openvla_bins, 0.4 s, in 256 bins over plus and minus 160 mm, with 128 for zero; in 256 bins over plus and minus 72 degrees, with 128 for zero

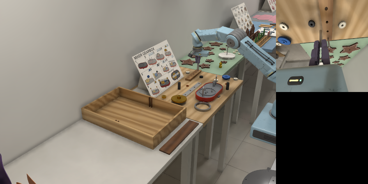R 430 -222 2004, 9 84 53, -86 -20 47, 6. Base. Camera 1702, -4 -89 -46

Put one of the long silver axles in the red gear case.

130 162 61 128 131 129 0 128 128 128
